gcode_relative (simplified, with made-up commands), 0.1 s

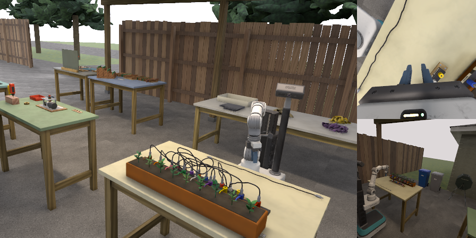R 515 204 184, -9 10 -99, 75 67 0, 25. Base. Camera 1868 740 816, -74 -61 -29, -65 76 6

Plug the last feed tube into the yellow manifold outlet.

G91 G1 X-15.5 Y17.4 Z-6.6 A2.4 B1.6 C-2.7 S24.9
